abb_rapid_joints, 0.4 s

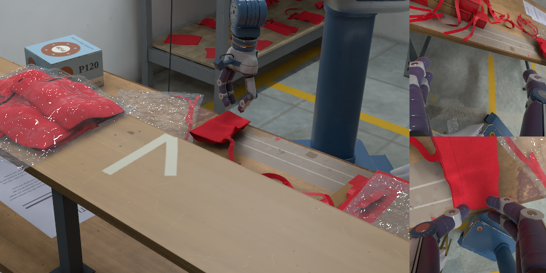R joints 144 42 97 -53 -48 154, 511 -457 835, 0 -9 -100, -81 -59 5, 24, tips 0 -21 145, 12 19 146, -12 21 146. L joints 135 -5 101 99 -45 -25, 642 36 911, 43 -70 -57, -66 -68 33, 126, tips 0 75 145, 12 -74 147, -12 -74 147. Torso joints 635. Camera 2009 -675 1598, -87 8 -49, 8 100 2
T_ROB_R: MoveAbsJ [143.5,42.0,96.6,-52.6,-48.1,154.5], vmax, fine, tool0;
T_ROB_R: g_MoveTo 23.9;
T_ROB_R: Set_thumb [0.0,-20.9,145.2];
T_ROB_R: Set_index [11.5,19.1,146.3];
T_ROB_R: Set_middle [-11.5,21.2,146.3];
T_ROB_L: MoveAbsJ [134.8,-5.0,101.0,99.0,-45.3,-25.1], vmax, fine, tool0;
T_ROB_L: g_MoveTo 126.1;
T_ROB_L: Set_thumb [0.0,75.1,145.4];
T_ROB_L: Set_index [11.5,-74.1,146.5];
T_ROB_L: Set_middle [-11.5,-74.1,146.5];
Set_torso [635.3];

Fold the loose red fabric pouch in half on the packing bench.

T_ROB_R: MoveAbsJ [141.3,43.7,94.1,-50.0,-50.3,147.4], vmax, fine, tool0;
T_ROB_R: g_MoveTo 17.8;
T_ROB_R: Set_thumb [0.0,-16.6,144.5];
T_ROB_R: Set_index [11.5,15.7,145.7];
T_ROB_R: Set_middle [-11.5,17.4,145.7];
T_ROB_L: MoveAbsJ [134.8,-4.9,100.9,98.9,-45.3,-25.1], vmax, fine, tool0;
